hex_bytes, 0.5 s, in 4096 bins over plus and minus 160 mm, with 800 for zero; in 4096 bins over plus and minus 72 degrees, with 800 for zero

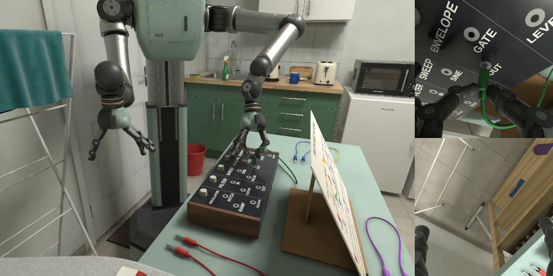R -268 329 705, -1 100 0, 96 1 29, 126, tips 0 -76 145, 23 103 129, 0 74 147, -23 103 129. L 171 374 807, 5 89 -46, 99 2 15, 6, tips 0 11 144, 23 -78 145, 0 -13 146, -23 -84 143. Base. Camera 1281, 1 36 93, 100 -1 0

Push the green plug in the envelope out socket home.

7FB80180380080080000080080080080080080080080080080080080084E80C88A800800800FFF8008008008008008008007F2807800800800800800800
